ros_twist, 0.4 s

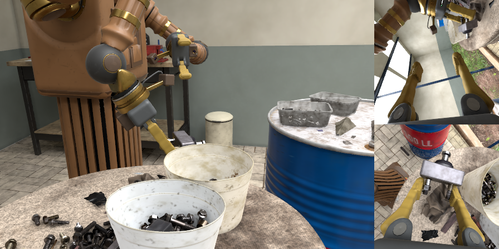R 378 -362 80, 42 27 -86, 54 -84 0, 54. L 365 -162 236, 36 -93 -10, -3 9 -100, 68. Camera 586 -950 341, -26 91 -32, 97 26 -3

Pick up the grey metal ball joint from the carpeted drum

right_twist: {linear: {x: 0.004, y: 0.035, z: 0.175}, angular: {x: 0.13, y: 0.04, z: 0.38}}
right_gripper: {position: 0.042}
left_twist: {linear: {x: 0.018, y: -0.103, z: -0.036}, angular: {x: 0.00, y: 0.00, z: 0.00}}
left_gripper: {position: 0.068}
